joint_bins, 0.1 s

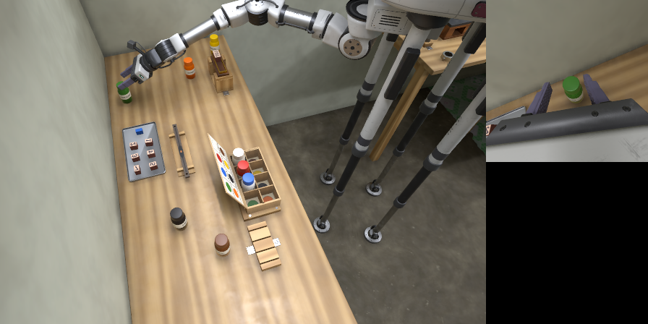R joints 14 96 -114 57 -115 22 53, 1063 206 911, 79 31 -53, 35 -94 -3, 62. Torso joints 621. Base. Camera 356 1015 1755, 15 -55 -82, -96 -26 0

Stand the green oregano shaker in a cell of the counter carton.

126 125 128 122 133 126 122 143 128 128 128 128
